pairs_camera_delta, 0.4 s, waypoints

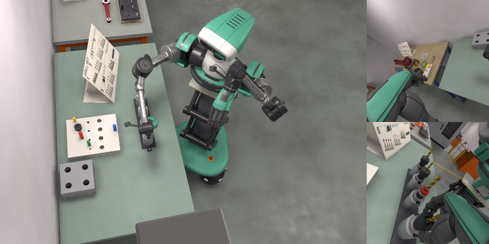R -200 44 1948, -9 51 85, 18 -83 52, 35, tips 14 19 124, 24 70 125, 6 69 125, -10 42 56, -22 42 51. L 146 -39 1559, -8 52 85, 47 -73 49, 96, tips 15 12 123, 21 -106 124, 4 -106 125, -13 -107 122, -28 -104 102. Base. Camera 1834, 8 -52 -85

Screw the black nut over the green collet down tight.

R: position x=-3 y=+2 z=+0 rotation rx=-4.7 ry=+26.9 rz=+43.6 grip=-15 thumb thumb_x=+4 thumb_y=+11 thumb_z=-2 index index_x=-2 index_y=-8 index_z=-2 middle middle_x=+0 middle_y=-7 middle_z=-2 ring ring_x=-1 ring_y=+1 ring_z=-1 little little_x=+1 little_y=-1 little_z=+1 | L: position x=-1 y=+1 z=+0 rotation rx=+0.1 ry=+0.0 rz=+0.0 | base forward=+0 left=+0 turn_left=+0.0
